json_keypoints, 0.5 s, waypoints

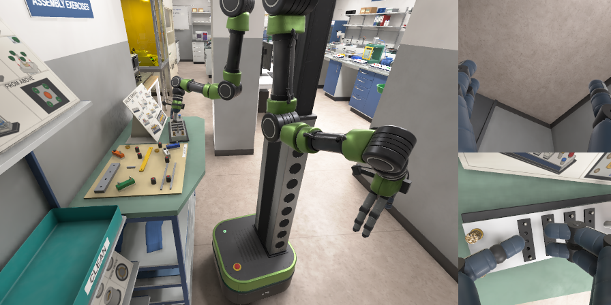R 394 -485 104, 25 -27 -93, -7 -96 26, 21, tips 0 -19 129, 12 19 131, -12 19 130. L -59 576 209, -4 6 -100, -95 -33 2, 126, tips 0 75 145, 12 -74 147, -12 -74 147. Base. Camera 447 871 649, -26 -82 -51, -96 29 2
{"right": {"points": [364.3, -452.6, 216.0, 395.3, -465.4, 99.0, 392.3, -504.5, 109.6], "thumb": [0.0, -19.1, 129.1], "index": [11.5, 18.6, 131.0], "middle": [-11.5, 18.5, 130.3]}, "left": {"points": [-54.0, 569.4, 328.9, -128.3, 552.7, 210.8, 9.8, 600.3, 207.6], "thumb": [0.0, 75.2, 145.4], "index": [11.5, -74.1, 146.5], "middle": [-11.5, -74.1, 146.5]}, "base": [0.0, 0.0, 0.000]}

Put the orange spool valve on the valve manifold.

{"right": {"points": [344.5, -431.2, 222.8, 396.0, -466.2, 118.2, 390.4, -502.7, 135.6], "thumb": [0.0, -18.6, 129.0], "index": [11.5, 18.7, 130.9], "middle": [-11.5, 18.8, 131.2]}, "left": {"points": [-53.5, 568.9, 329.3, -127.8, 552.1, 211.2, 10.3, 599.7, 208.0]}, "base": [-0.2, 0.1, 0.000]}
